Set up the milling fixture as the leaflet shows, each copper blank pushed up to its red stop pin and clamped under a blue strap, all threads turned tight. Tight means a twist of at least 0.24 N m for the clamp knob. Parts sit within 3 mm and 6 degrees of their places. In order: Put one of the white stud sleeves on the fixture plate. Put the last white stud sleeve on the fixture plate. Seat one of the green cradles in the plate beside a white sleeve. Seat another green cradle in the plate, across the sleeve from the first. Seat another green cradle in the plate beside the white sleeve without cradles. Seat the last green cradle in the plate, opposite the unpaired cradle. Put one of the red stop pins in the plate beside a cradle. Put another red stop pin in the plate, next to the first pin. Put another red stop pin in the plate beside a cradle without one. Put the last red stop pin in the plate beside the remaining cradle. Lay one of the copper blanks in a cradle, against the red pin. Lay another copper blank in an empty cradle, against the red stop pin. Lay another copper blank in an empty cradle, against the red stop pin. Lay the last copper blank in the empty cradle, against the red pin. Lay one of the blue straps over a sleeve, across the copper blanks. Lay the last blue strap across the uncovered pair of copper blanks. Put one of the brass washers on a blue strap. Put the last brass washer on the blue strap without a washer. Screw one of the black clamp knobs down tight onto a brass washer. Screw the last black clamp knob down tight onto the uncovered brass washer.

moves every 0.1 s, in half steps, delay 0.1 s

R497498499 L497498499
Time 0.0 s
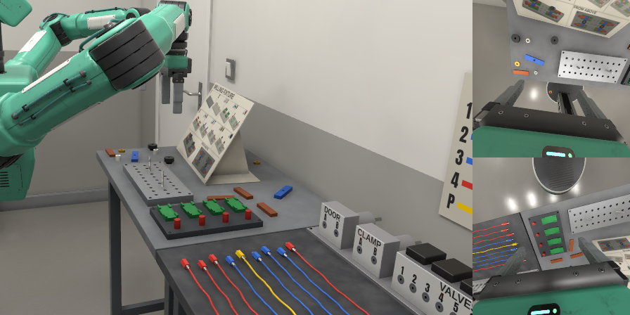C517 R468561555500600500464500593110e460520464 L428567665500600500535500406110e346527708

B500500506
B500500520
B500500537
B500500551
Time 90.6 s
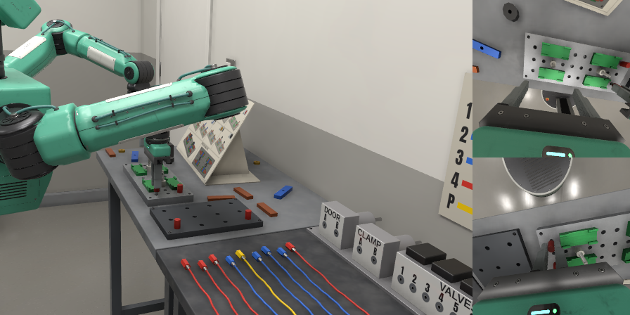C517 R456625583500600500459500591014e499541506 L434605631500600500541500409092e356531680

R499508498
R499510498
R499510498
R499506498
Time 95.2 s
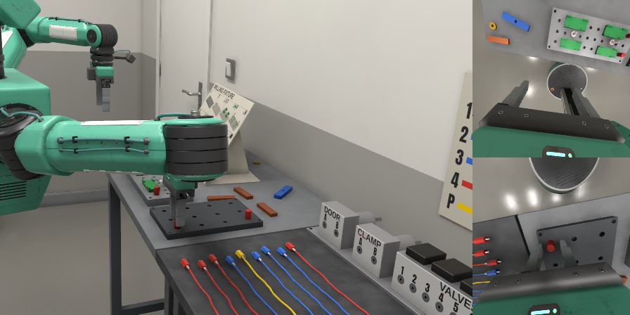C517 R476628533500600500459500591036e492553444 L405580634500600500542500409092e325528681

hold
R497498499500500500471
hold
hold
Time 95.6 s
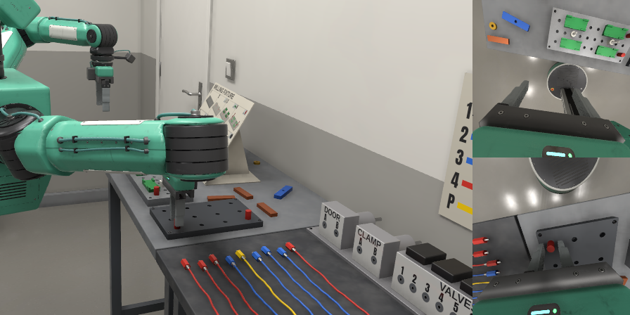C517 R476628533500600500459500591015e492553444 L405580634500600500542500409092e325528681

hold
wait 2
R498470501
R497440503
R491422519
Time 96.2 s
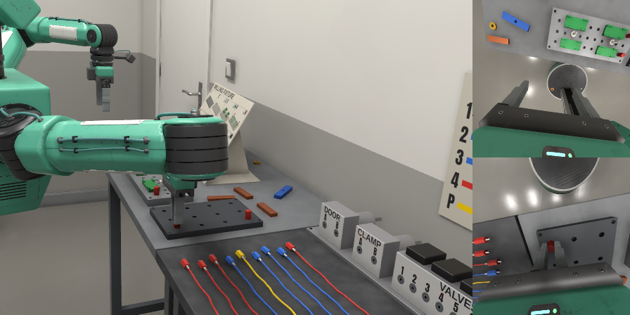C517 R476626533500600500459500591014e491553444 L405580634500600500542500409092e325528681

R485420541e511452545
R481442572e523444582
R473468593e528450610
R471486602e528462623
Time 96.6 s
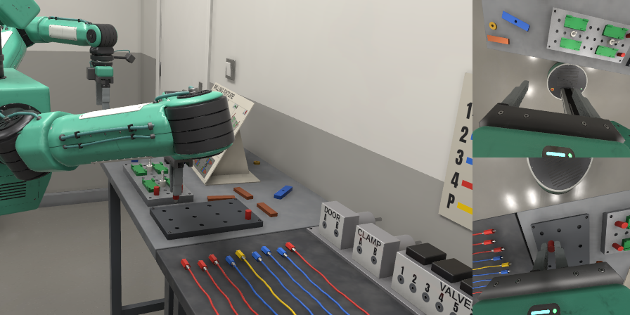C517 R473610545500600499459500591014e495541460 L405580634500600500542500409092e325528681

R470494605e521470624
R469498603e514480623
R469500603e506484619
R471500602e498488616
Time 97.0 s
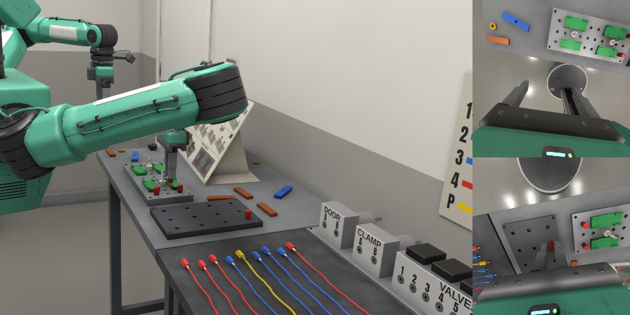C517 R466609568500600499459501591014e498535487 L405580635500600500542500409092e325527681

R471500604e493494614
R471500604e488500612
R471500602e482502608
R471500602e478506604
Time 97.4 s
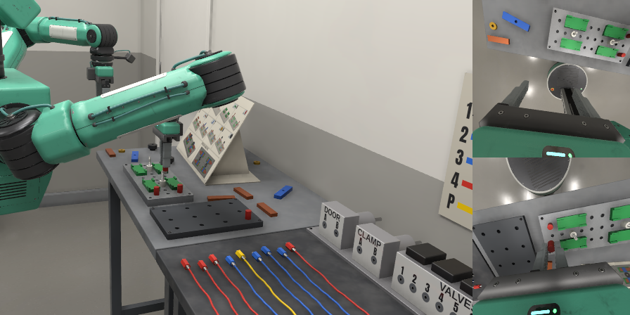C517 R460609591500600499459501591014e495534512 L405580635500600500542500409092e325527681

R473498603e472510602
R473500603e467512600
R472500602e463514595
R472498602e458518593
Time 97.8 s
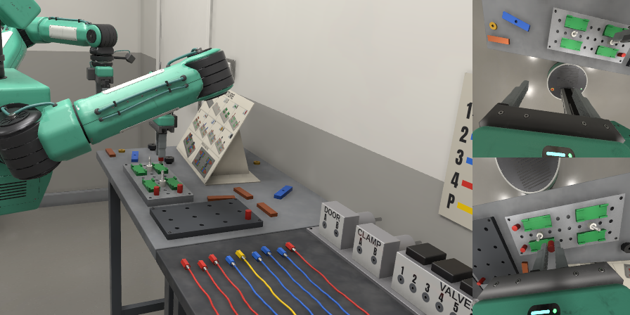C517 R453609615500600499459501591014e487535534 L405580635500600500542500409092e325527681

R472498602e452520591
R474500601e448524590
R474504601e443530588
R475516594e440534583
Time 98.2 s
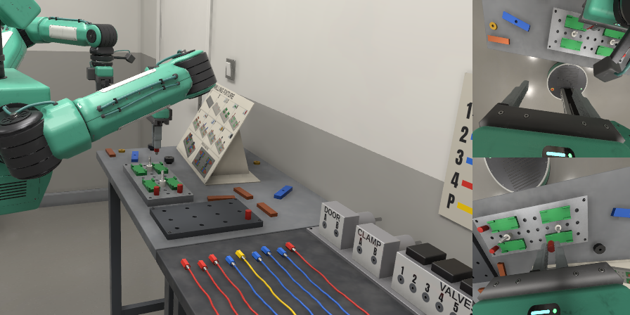C517 R447609637500600499459501591014e475540554 L405580635500600500542500409092e325527681

R481528581
R490544548
R499554513
R505546498
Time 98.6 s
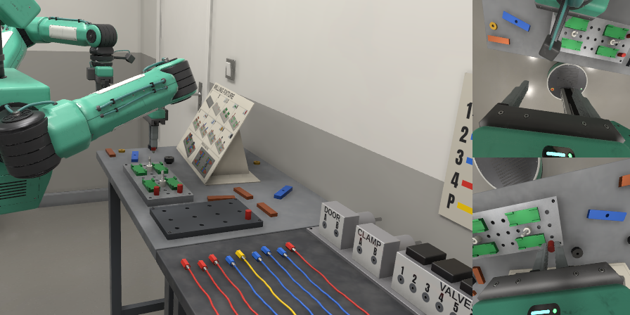C517 R443617652500600499459501591014e468548564 L405580635500600500542500409092e325527681

R505530496
R501514497
hold
hold
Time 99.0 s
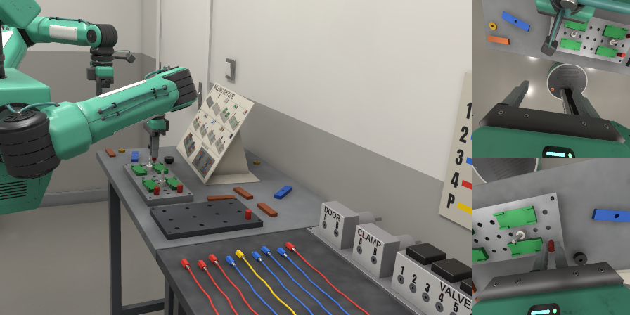C517 R443623652500600500459500591014e468550564 L405580635500600500542500409092e325527681

hold
hold
hold
R500498496
R501498493
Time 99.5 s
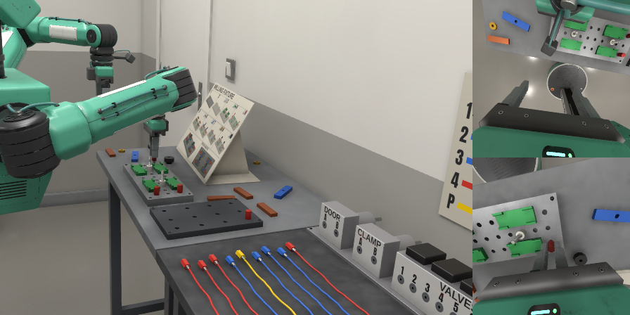C517 R443623652501600500459500591014e468550564 L405580635500600500542500409092e325527681

hold
hold
hold
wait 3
R501498497
